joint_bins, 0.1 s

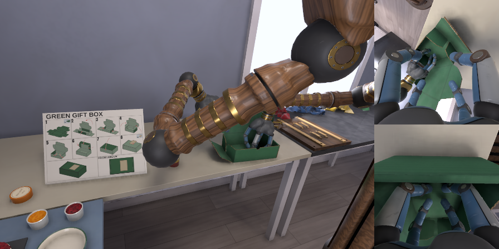R joints 45 58 -106 109 57 -76 -60, 555 -51 25, 2 19 -98, -63 77 14, 39, tips 0 -29 178, 30 0 179, 0 30 179, -30 0 179. L joints 67 50 -84 110 87 -86 -57, 581 163 189, -8 -63 -77, 9 77 -64, 98, tips 0 58 179, 63 0 179, 0 -60 179, -65 0 179. Torso joints 397. Base. Camera -239 662 632, 84 -32 -44, -34 -94 4

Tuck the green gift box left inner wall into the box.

128 128 128 128 128 128 128 66 128 128 128 127 127 129 128 128 128 128 128 128 128 128 128 128 128 128 128 107 128 124 128 128 128 128 128 129 128 128 128 128 128 128 128 128
